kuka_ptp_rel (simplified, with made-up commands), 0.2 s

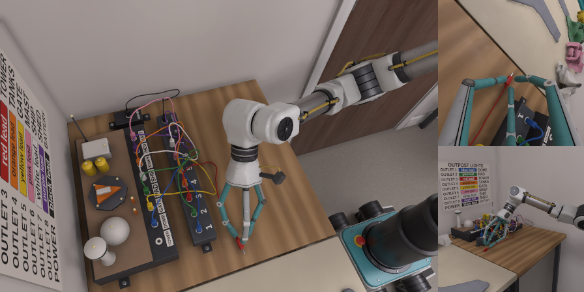R joints 24 25 -19 96 62 -85 11, 602 -124 38, 17 61 -78, 94 14 31, 20, tips 0 -17 200, 14 8 200, -14 9 199. Torso joints 423. Base. Camera 756 39 802, -20 -47 -86, -95 32 5

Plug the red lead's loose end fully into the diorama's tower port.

PTP_REL {A1 0.89, A2 -0.59, A3 -0.55, A4 -2.55, A5 0.22, A6 0.59, A7 -1.64}
GRIP(20.6)
